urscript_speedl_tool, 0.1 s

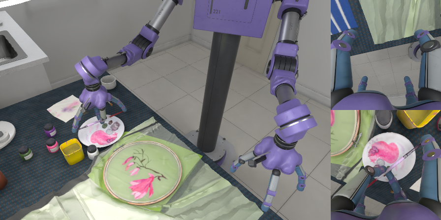R -290 749 789, 0 100 0, -58 0 81, 4, tips 0 -10 180, 123 0 173, -1 13 181, -121 -1 174. L 352 702 455, 0 100 0, -95 0 32, 195, tips 0 110 179, 110 0 179, 0 -110 179, -110 0 179. Camera 844, 1 66 75, 100 -1 0

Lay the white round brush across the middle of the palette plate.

speedl(in_tool([0.015, 0.021, 0.083, 0.00, 0.00, 0.00]), a=5) # right
rq_move(255) # right
set_thumb([0.000, 0.000, 0.000]) # right
set_index([0.000, 0.000, 0.000]) # right
set_middle([0.000, 0.000, 0.000]) # right
set_ring([0.000, 0.000, 0.000]) # right
speedl(in_tool([0.000, 0.001, 0.000, 0.00, 0.00, 0.00]), a=5) # left
rq_move(0) # left
set_thumb([0.000, 0.000, 0.000]) # left
set_index([0.000, 0.000, 0.000]) # left
set_middle([0.000, 0.000, 0.000]) # left
set_ring([0.000, 0.000, 0.000]) # left
